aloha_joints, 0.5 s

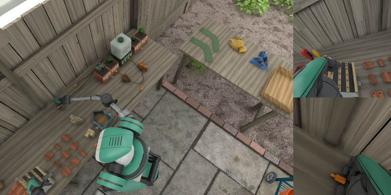R joints 103 33 -90 56 -110 51 -127, 784 -226 1, 7 23 -97, 95 -31 -1, 17, tips 17 24 106, 17 69 107, 6 44 74, -10 40 66, -22 39 60. L joints 112 75 -47 102 95 -98 33, 490 337 306, -1 -23 -97, -100 1 1, 96, tips 15 12 123, 21 -106 124, 4 -106 125, -13 -107 122, -28 -104 102. Torso joints 124. Base. Camera -45 193 1678, 6 -42 -91, -95 -31 8
[1.952, 1.310, -0.820, 1.787, 1.652, -1.719, 0.582, 1.00, 0.015, 0.012, 0.123, 0.021, -0.106, 0.124, 0.004, -0.106, 0.125, -0.013, -0.107, 0.122, -0.028, -0.104, 0.102, 1.800, 0.574, -1.568, 0.976, -1.917, 0.896, -2.221, 0.18, 0.017, 0.024, 0.106, 0.017, 0.069, 0.107, 0.006, 0.044, 0.074, -0.010, 0.040, 0.066, -0.022, 0.039, 0.060, 0.124, 0.000, 0.000, 0.000]

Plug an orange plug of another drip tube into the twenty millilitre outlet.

[1.952, 1.309, -0.821, 1.785, 1.651, -1.719, 0.582, 1.00, 0.015, 0.012, 0.123, 0.021, -0.106, 0.124, 0.004, -0.106, 0.125, -0.013, -0.107, 0.122, -0.028, -0.104, 0.102, 1.789, 0.569, -1.571, 0.970, -1.921, 0.884, -2.218, 0.19, 0.017, 0.024, 0.106, 0.017, 0.069, 0.107, 0.006, 0.043, 0.074, -0.010, 0.040, 0.066, -0.021, 0.039, 0.060, 0.124, 0.000, 0.000, 0.000]
